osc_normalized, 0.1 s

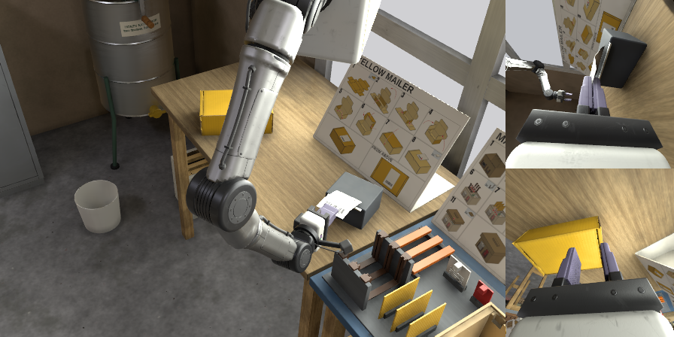R 274 -368 179, 0 0 -100, -93 -37 0, 35. L -73 157 103, -31 -95 0, 0 1 -100, 0. Base. Camera -185 1125 1059, 24 -72 -65, -95 -32 1

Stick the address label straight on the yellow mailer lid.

[0.000, 0.000, 0.000, 0.000, 0.000, 0.000, 0.26, 0.029, -0.010, 0.115, 0.001, -0.005, 0.007, 1.00, 0.000, 0.000, 0.000]
